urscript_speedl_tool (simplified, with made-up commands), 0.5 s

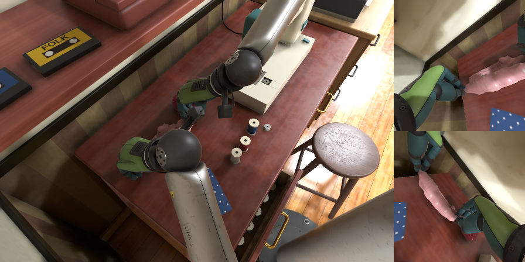R -25 525 396, -6 100 4, -97 -7 22, 0, tips 16 50 120, 21 60 127, 4 49 123, -12 49 122, -28 51 109. L -133 520 247, -7 100 3, 89 7 -46, 0, tips 14 -41 125, 22 -50 126, 5 -49 126, -13 -47 122, -28 -49 109. Camera 648, -1 83 55, 100 2 0

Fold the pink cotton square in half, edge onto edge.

right: speedl(in_tool([0.017, -0.047, -0.163, -0.13, -0.05, -0.02]), a=5)
right: rq_move(255)
right: set_thumb([0.001, 0.003, -0.001])
right: set_index([0.000, 0.000, 0.000])
right: set_middle([0.000, -0.002, -0.001])
right: set_ring([0.000, -0.002, 0.000])
right: set_little([0.000, -0.002, 0.000])
left: speedl(in_tool([-0.009, 0.053, -0.154, -0.10, 0.00, 0.12]), a=5)
left: rq_move(255)
left: set_thumb([0.000, 0.000, 0.000])
left: set_index([0.000, 0.000, 0.000])
left: set_middle([0.000, 0.000, 0.000])
left: set_ring([0.000, 0.000, 0.000])
left: set_little([0.000, 0.000, 0.000])
